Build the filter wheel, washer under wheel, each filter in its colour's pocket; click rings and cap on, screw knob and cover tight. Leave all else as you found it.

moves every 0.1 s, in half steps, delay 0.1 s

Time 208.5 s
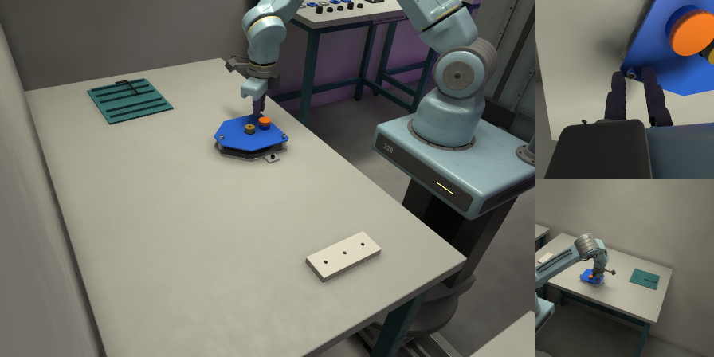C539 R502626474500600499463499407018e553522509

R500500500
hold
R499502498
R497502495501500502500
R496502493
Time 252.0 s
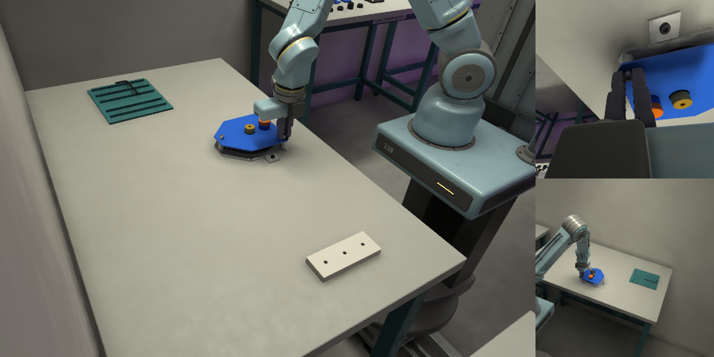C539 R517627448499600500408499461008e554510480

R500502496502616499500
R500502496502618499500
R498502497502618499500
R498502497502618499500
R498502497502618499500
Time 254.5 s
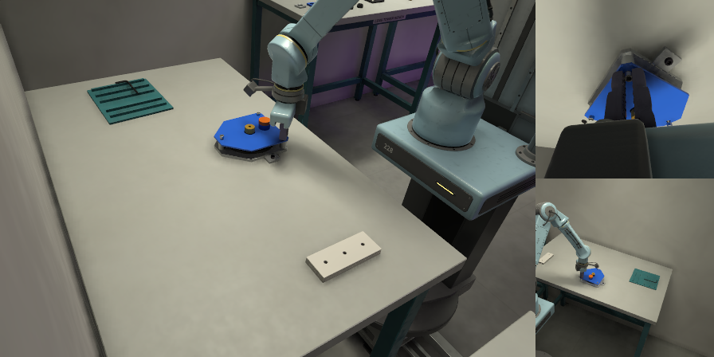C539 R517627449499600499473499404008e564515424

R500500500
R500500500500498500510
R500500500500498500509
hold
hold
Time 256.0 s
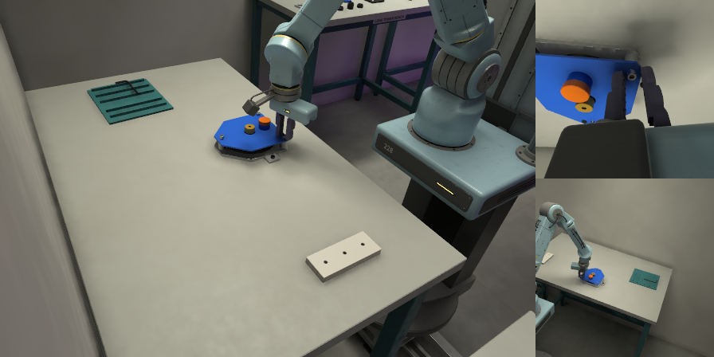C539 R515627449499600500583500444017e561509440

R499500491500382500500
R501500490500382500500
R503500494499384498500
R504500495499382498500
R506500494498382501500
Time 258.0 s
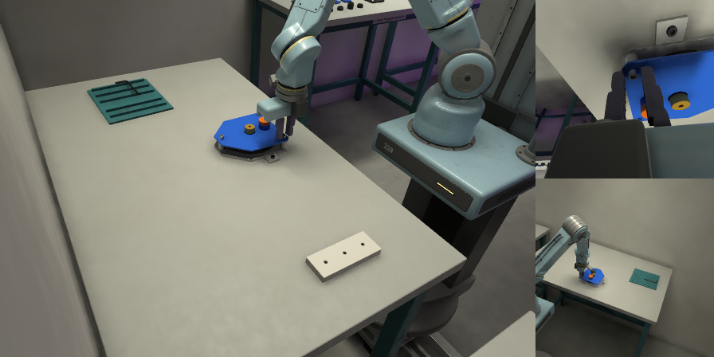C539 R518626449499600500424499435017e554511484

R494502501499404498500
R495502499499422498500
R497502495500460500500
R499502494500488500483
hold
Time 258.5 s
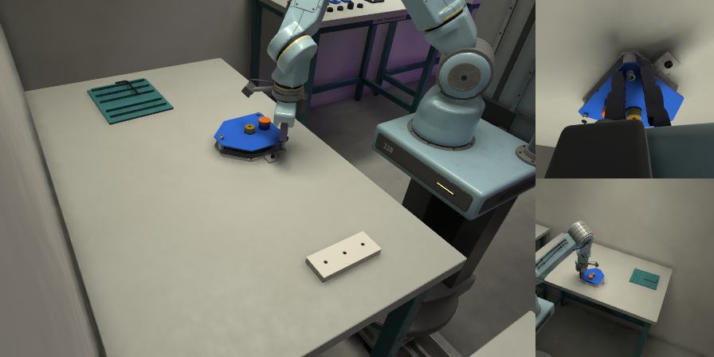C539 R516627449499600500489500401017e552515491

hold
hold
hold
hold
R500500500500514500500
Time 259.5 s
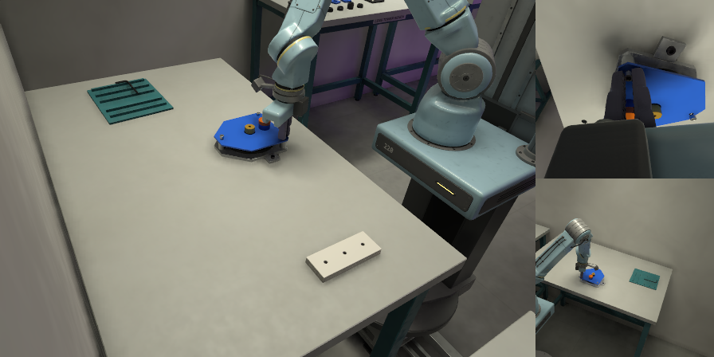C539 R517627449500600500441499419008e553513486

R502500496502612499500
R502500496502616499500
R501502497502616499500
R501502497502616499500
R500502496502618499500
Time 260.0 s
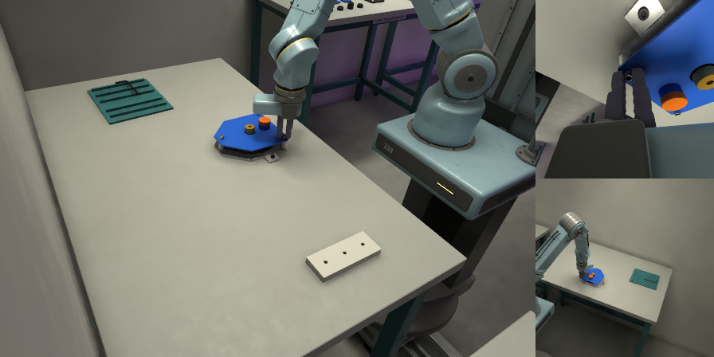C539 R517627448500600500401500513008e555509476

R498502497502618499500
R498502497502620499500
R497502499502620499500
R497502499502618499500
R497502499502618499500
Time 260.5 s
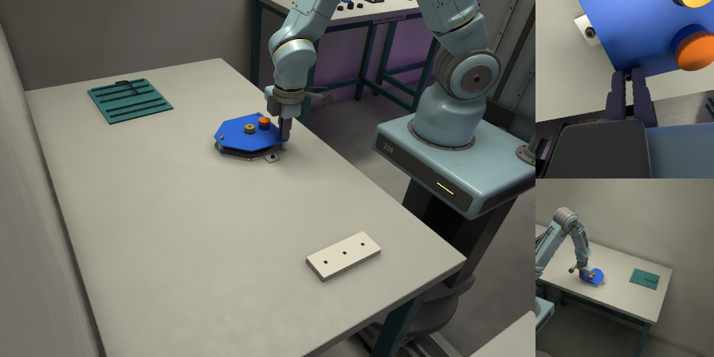C539 R517627447500600500468500595008e557507464

R497502499502616499500
R498502501501618497500
R498502501501618497500e503502468
R499502503502618499500
R499502503500616500500
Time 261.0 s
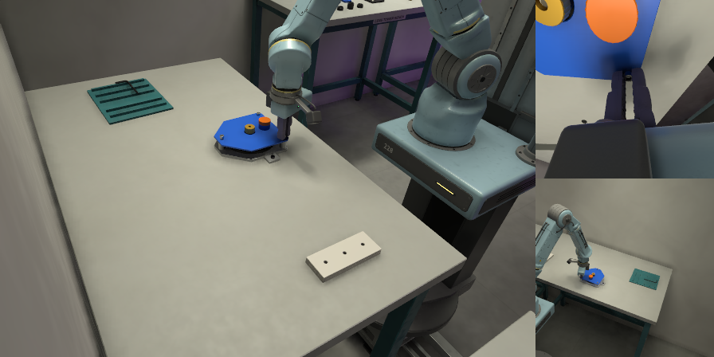C539 R516627447500600500572500570008e559507454

R499502503500618500500
R499502503500618500500
R501502502500618500500
R502502503500618500500
R502502503500616500500e507510459
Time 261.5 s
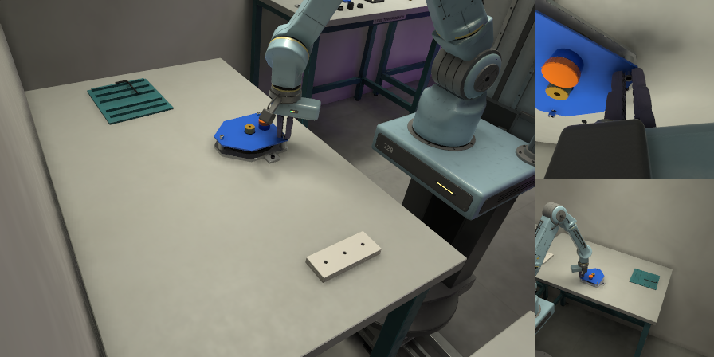C539 R515627448500600499594500466008e561508443

R504502502502620499500
R503502501502618499500
R503502501500614500500
R503500501501606502500e509516456
R502500499501588502500
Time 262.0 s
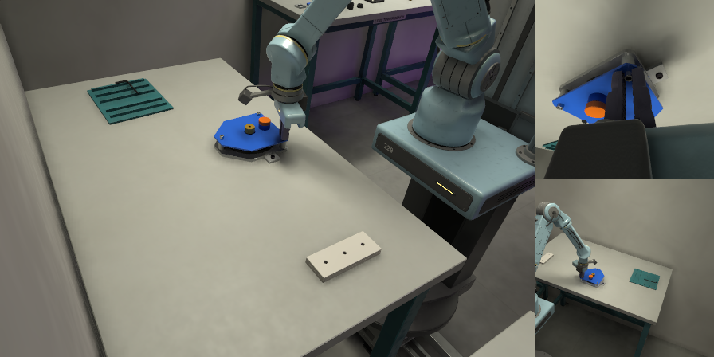C539 R516627449500600499512499401008e563512429

R500500500500552500500
R500500500
R500500500500502500500
hold
hold
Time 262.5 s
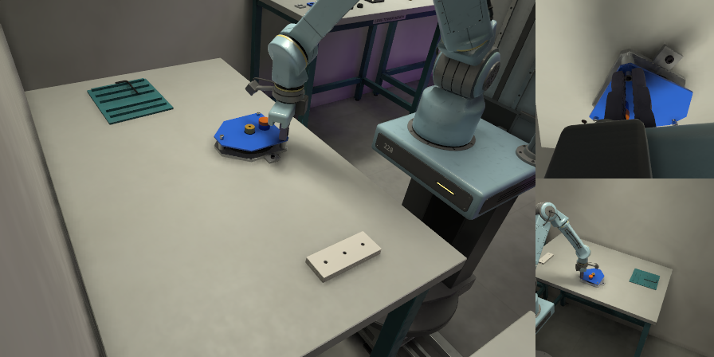C539 R517627449499600499470499405008e564514424

R500500500500498500510
R500500500500498500509
hold
hold
R498500501500494500500
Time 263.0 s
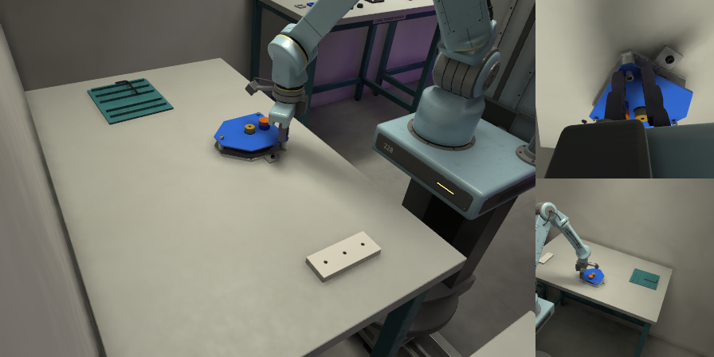C539 R517627449499600500470499405017e564514424

R497500502500464500500
R496498505500428500500
R496498505500400500500
R494498501498388501500
R492498498498382501500
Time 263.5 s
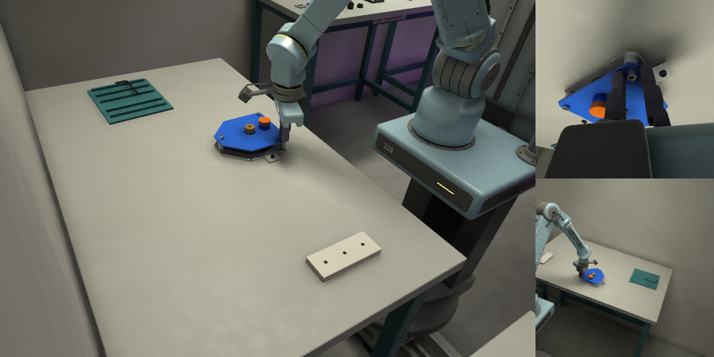C539 R516627450499600500528500404017e563512431

R493498495500382500500
R496500493500382500500e489490550
R496502493499382498500
R497500495499384498500
R499500491500382500500
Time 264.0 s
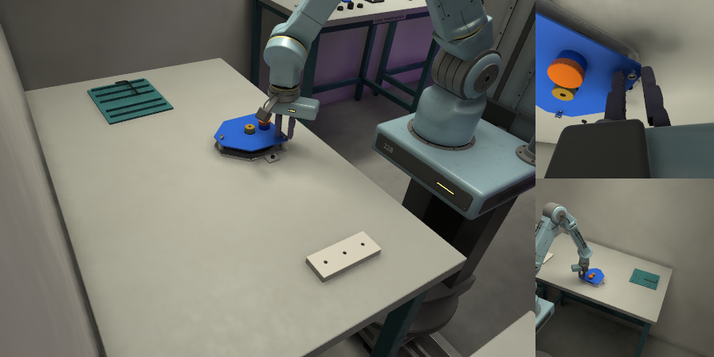C539 R514627448500600499599500484017e560508444

R502500492500382500500
R505500493499382498500
R505500493499382498500
R506498494498382501500
R507500496498384501500
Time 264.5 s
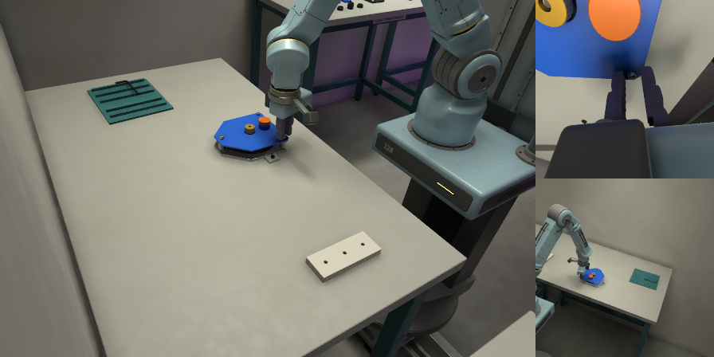C539 R515627446501600500558499582017e558507454

R508500498500384500500
R509500499500382500500
R510500501500382500500e495500544
R509500504500382500500
R506500506499382498500
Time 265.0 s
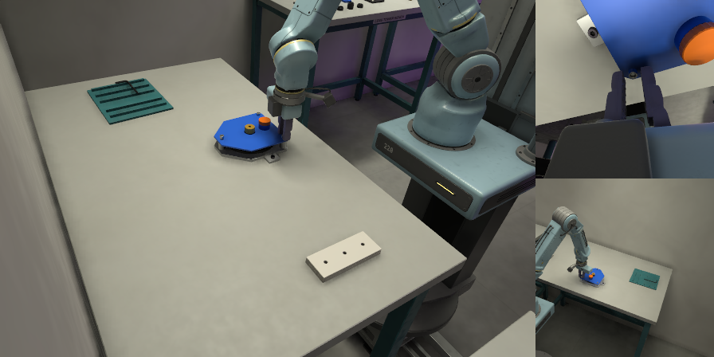C539 R517626446500600501452499588017e557507464

R506500506499384498500
R505500509498382501500
R502500508498384501500
R501500509500382500500
R498500508499386498500
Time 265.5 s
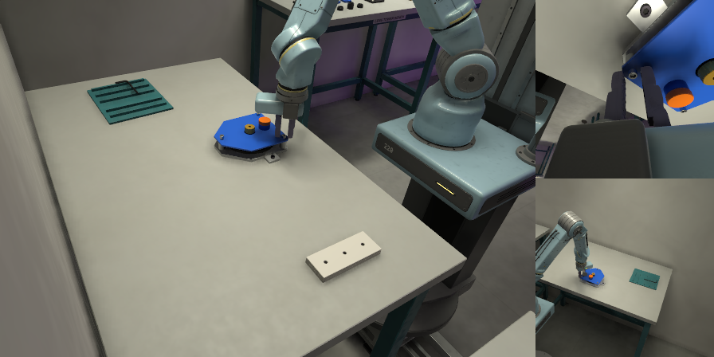C539 R518626448499600501400499496017e556508475

R498500508497388499500
R495500507498388501500
R494500506500392500500
R492500502500398500500
R493502500499408498500
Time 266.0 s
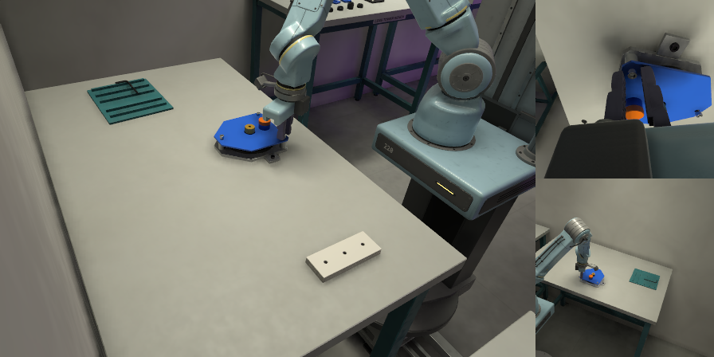C539 R517626450499600500454500411017e553512487

R496502498500438500500
R497504495500474500483
R500502496
hold
hold
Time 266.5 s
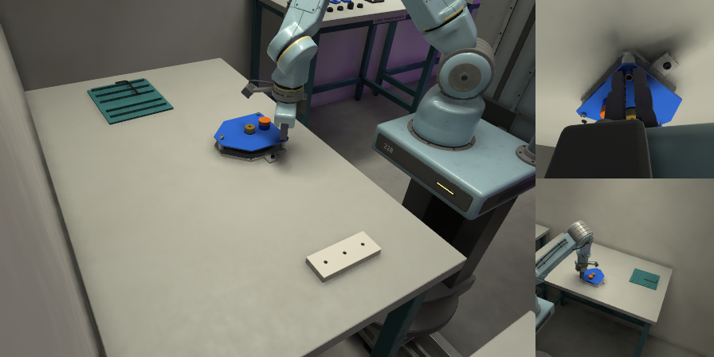C539 R516627449499600500489500401009e551515490

hold
hold
hold
R502500499500526500500e500500500
R502500499500564500500
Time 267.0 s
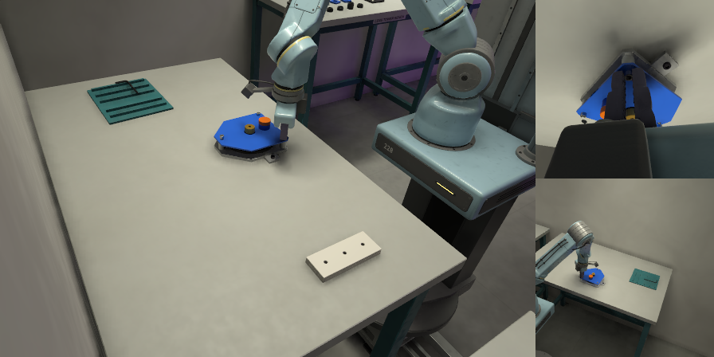C539 R516627449499600500486500401008e551515490

R503500498500588500500
R503500498500600500500
R503500498500608500500
R502500496503610501500
R502500496503614501500
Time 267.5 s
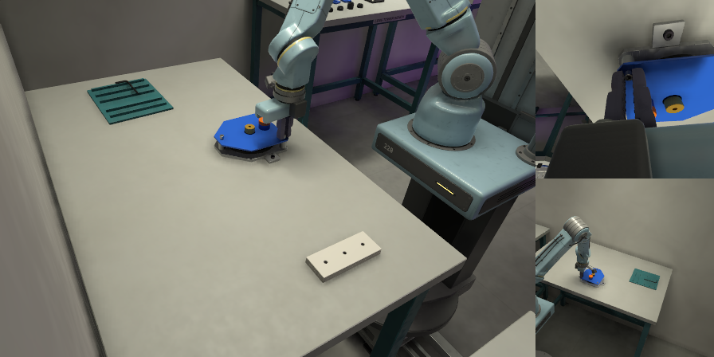C539 R517627448499600500415499448008e553512484

R502500496502616499500
R500500496502616499500
R500500496502616499500
R498500497502618499500
R498500497502618499500
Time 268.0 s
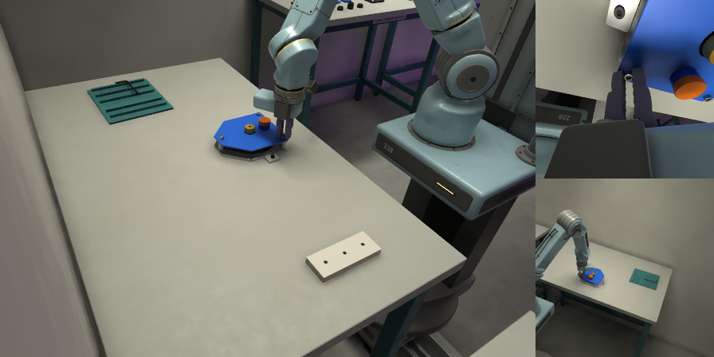C539 R517627447500600500415500553008e555508472

R498500497502618499500
R497500499502618499500
R497500499502618499500e506498467
R497500499502618499500
R498500501502618499500
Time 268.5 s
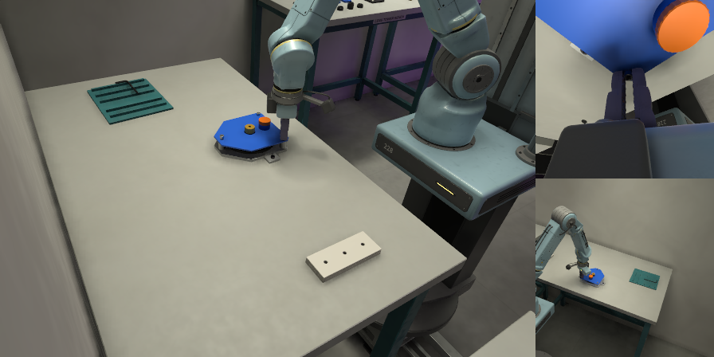C539 R516627447500600500499500600008e557507462

R498500501502618499500
R499500503502618499500
R499500503502618499500
R499500503502616499500
R499500503500618500500
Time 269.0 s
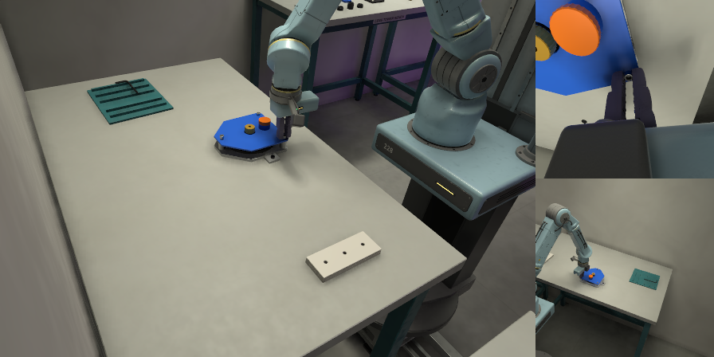C539 R515627447500600500594500534008e559507451

R500500504500618500500e506504467
R502500503500618500500
R502500503500616500500
R504500502500616500500
R504500502500618500500
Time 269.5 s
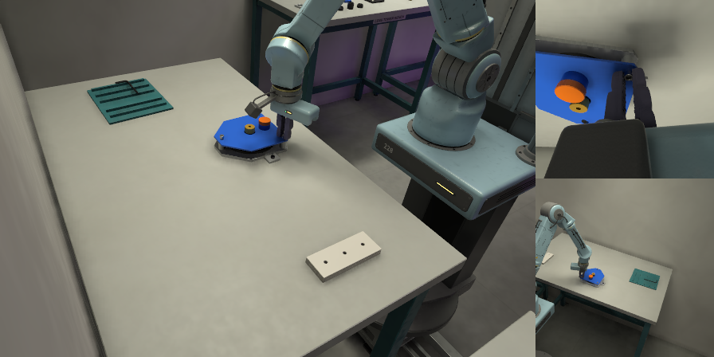C539 R516627448500600499573500431008e561509440

R503500501500618500500
R504500500502612499500e509518451
R504500500502602499500
R503502501500576500500
R502502499501538502500
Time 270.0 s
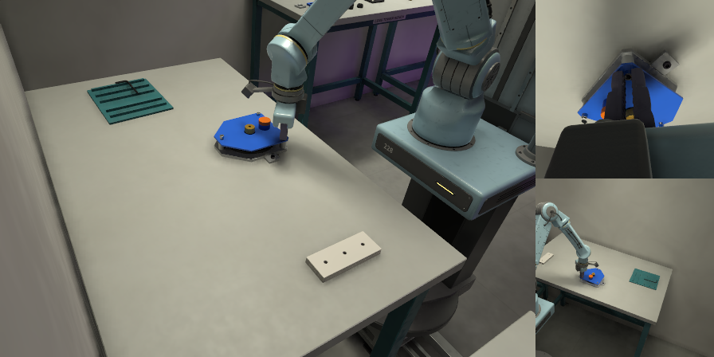C539 R517627449500600500480500402007e564513427

hold
R500502500500502500500
hold
R500502500500500500510
R500502500500500500509
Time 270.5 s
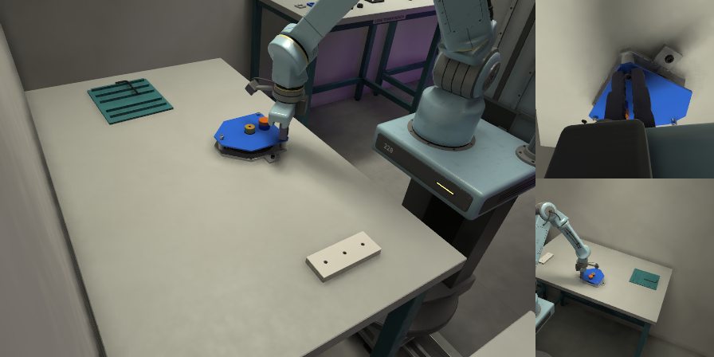C539 R517627449499600500470500405008e565514424

hold
hold
R501502502
R502500503
R501496506
R501490506
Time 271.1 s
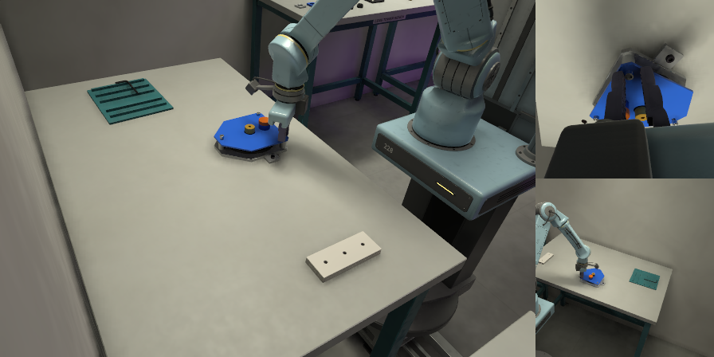C539 R517627449499600500470500405017e565514424

R499484503500488500500
R495482499500464500500
R487482498500442500500
R486484499499428498500
R486488499499420498500
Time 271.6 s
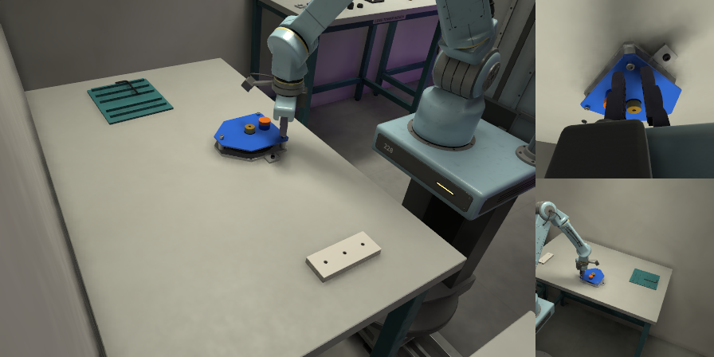C539 R516623450499600500487500401017e566511428

R485492497500418500500
R483494498500416500500
R485494497500416500500
R485494497500418500500
R485496497500418500500
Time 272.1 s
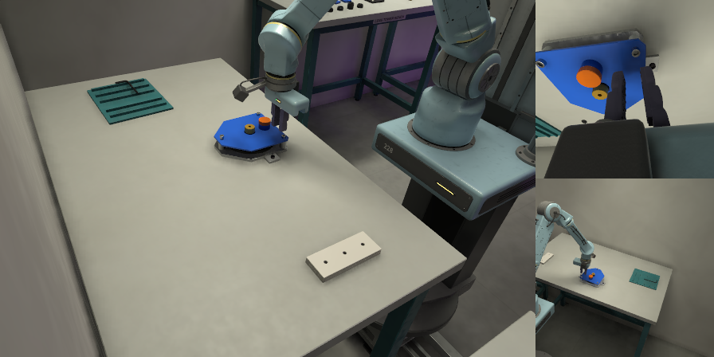C539 R512621449500600500560500420017e564508437

R483498498499418498500
R483498498499418498500e485498538
R485498497498418501500
R486498499498418501500
R486498499500418500500
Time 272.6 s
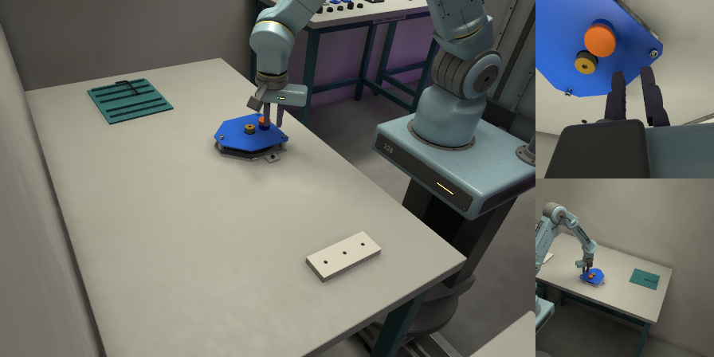C539 R507620448500600499600500493017e561507447

R485498497500418500500
R485498497500418500500
R485500497500416500500
R485500497500418500500
R485500497500418500500
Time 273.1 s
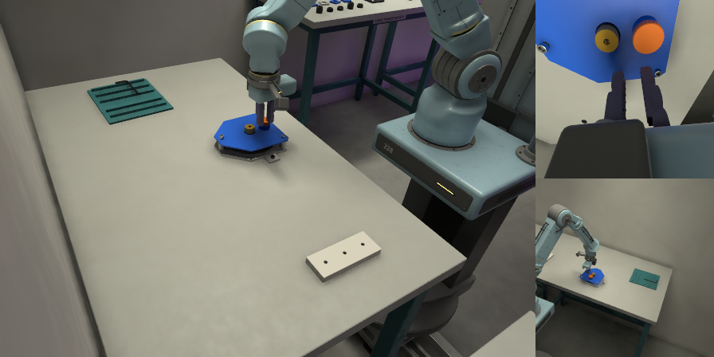C539 R503619448500600500576500565017e557508454

R483500498499418498500
R484500500499418498500
R484500500498418501500
R486500496498418501500
R485502497500416500500
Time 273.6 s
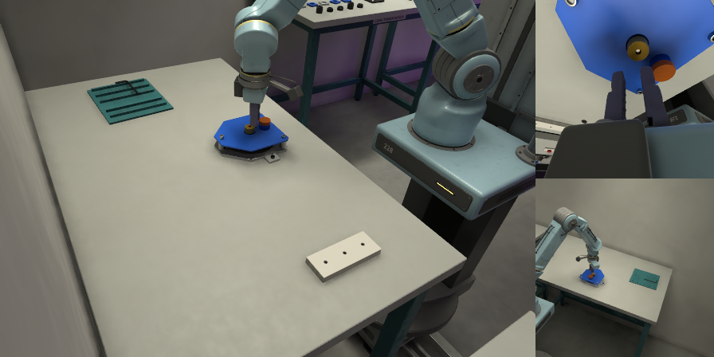C539 R499619448501600500508500600017e554510461

R483502498500418500500
R486502499500418500500
R485500497498418501500
R485502497498416501500
R484502500500418500500
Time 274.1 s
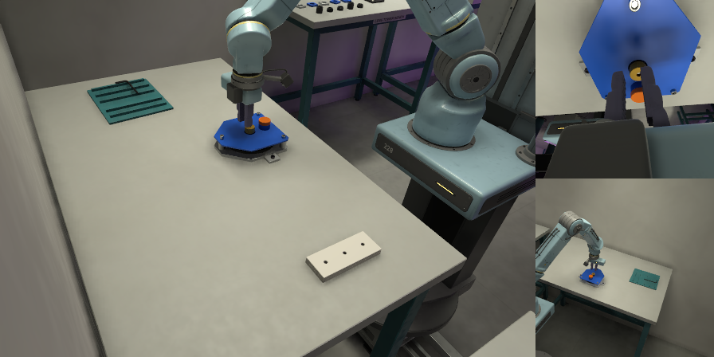C539 R494619447500600501435500576017e550513468

R483502498500418500500e484516532
R485504497498418501500
R486504499498418501500
R485502497500418500500
R485504497500418500500
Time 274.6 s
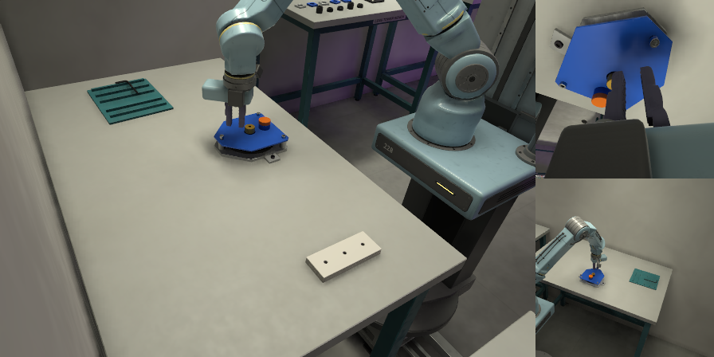C539 R490620446499600501400499507017e546517476

R483504498498418501500
R486506499500418500500
R486506499500418500500
R485508497499416498500
R483508498500416500500
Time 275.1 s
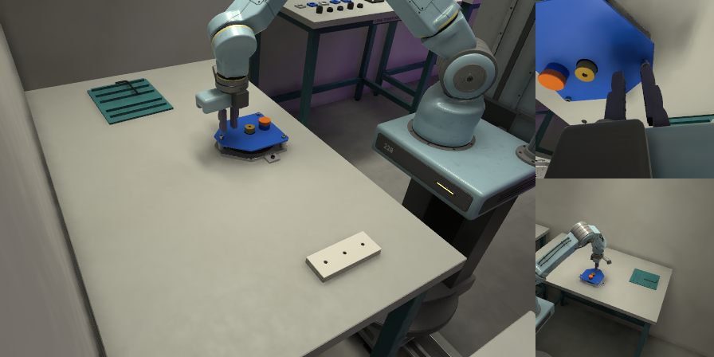C539 R486621446499600501424500435017e542523481

R485510497498418501500
R485512497498420501500
R487514501500430500500
R490516499500450500500
R495514499500470500500
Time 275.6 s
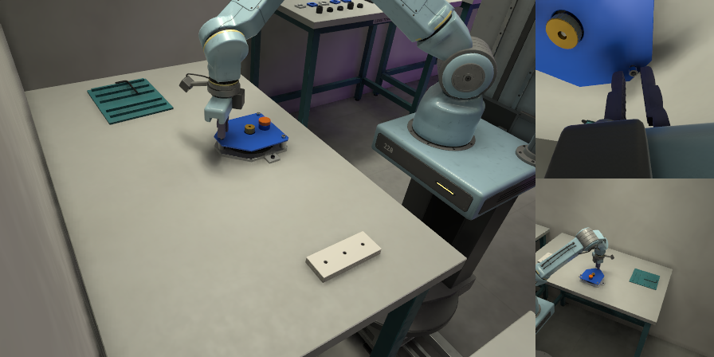C539 R482624445499600500488500401017e537529486

R497508499499486498500
hold
hold
hold
R501502497
R501504495
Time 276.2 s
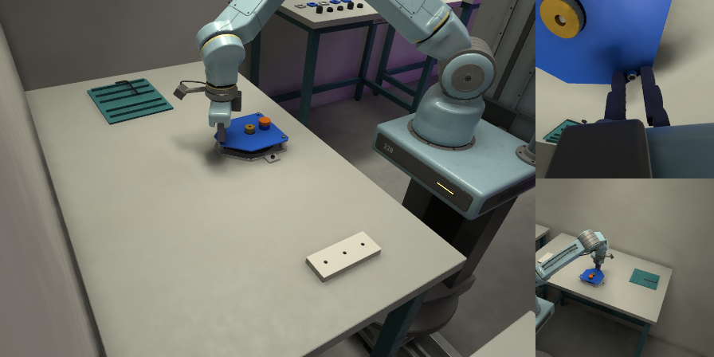C539 R481626445500600499502499400017e536531487

hold
R499500498501500502483
hold
hold
hold
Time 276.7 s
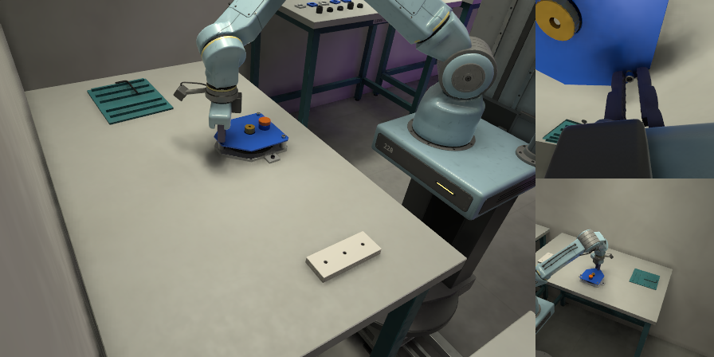C539 R481627444499600500502500400010e536531486

hold
hold
R500500500500506500500
R503500501500538500500e501498497
R504500500500572500500
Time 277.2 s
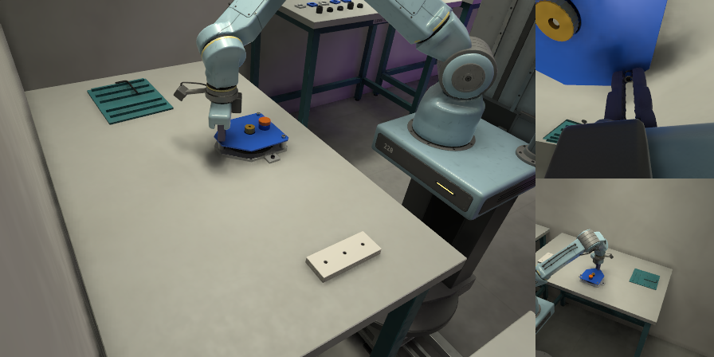C539 R481627444499600500500500400008e536531486

R504500500500592500500
R503500498502600499500
R503500498502604499500
R503500498500606500500
R503500498500608500500
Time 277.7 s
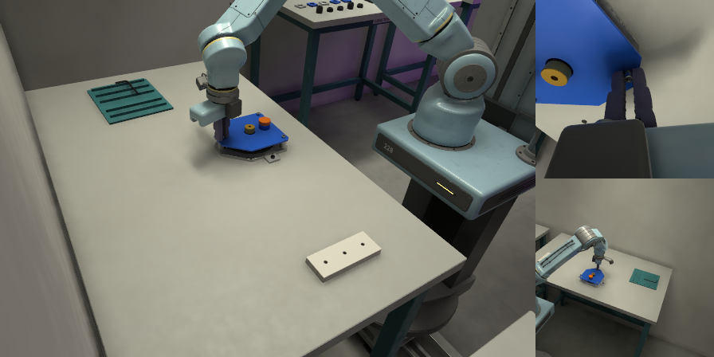C539 R482627444499600500426500432008e537528480

R502500496502610499500
R501500497502612499500e504490467
R501500497502612499500
R501500497502616499500
R499500498502618499500
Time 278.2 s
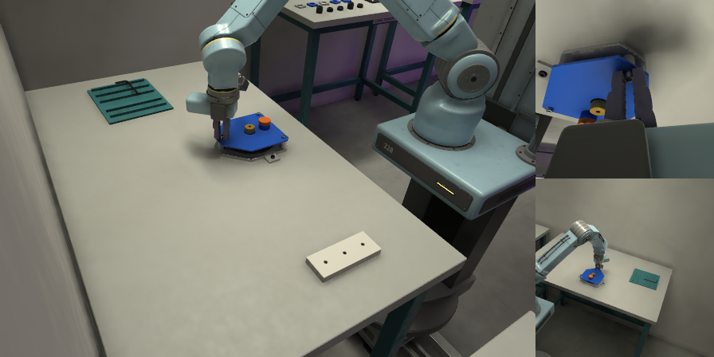C539 R482627443500600500404500529008e539525471

R499500498502618499500
R497500499502618499500
R497502499501618497500
R498502501501618497500
R498502501501618497500e505502465
